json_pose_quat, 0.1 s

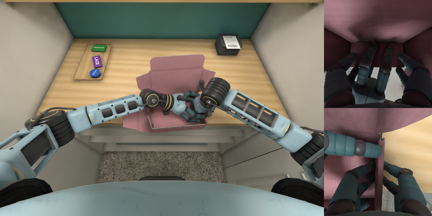R 437 -173 27, 27 -5 -96, 13 -99 9, 3, tips 18 -9 130, 19 10 130, -19 8 130, -19 -12 130. L 427 -152 60, 8 -89 -45, 100 9 0, 88, tips 19 52 131, 19 -52 132, -19 -53 131, -19 51 131. Base. Head 0 60. Camera 118 1 585, 51 0 -86, 0 -100 0
{"right": {"position": [0.437, -0.173, 0.027], "rotation": [0.034, 0.988, 0.072, 0.135], "gripper": 0.003, "thumb": [0.018, -0.009, 0.130], "index": [0.019, 0.010, 0.130], "middle": [-0.019, 0.008, 0.130], "ring": [-0.019, -0.012, 0.130]}, "left": {"position": [0.427, -0.152, 0.060], "rotation": [0.389, 0.573, 0.628, -0.354], "gripper": 0.088, "thumb": [0.019, 0.052, 0.131], "index": [0.019, -0.052, 0.132], "middle": [-0.019, -0.053, 0.131], "ring": [-0.019, 0.051, 0.131]}, "base": [0.000, 0.000, 0.000], "head": [-0.001, 1.040]}

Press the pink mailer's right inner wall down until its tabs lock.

{"right": {"position": [0.436, -0.172, 0.026], "rotation": [0.033, 0.988, 0.072, 0.134], "gripper": 0.000, "thumb": [0.018, 0.006, 0.122], "index": [0.019, -0.016, 0.115], "middle": [-0.019, -0.016, 0.116], "ring": [-0.019, 0.009, 0.119]}, "left": {"position": [0.427, -0.152, 0.043], "rotation": [0.380, 0.577, 0.633, -0.349], "gripper": 0.087, "middle": [-0.019, -0.048, 0.132], "ring": [-0.019, 0.050, 0.131]}}
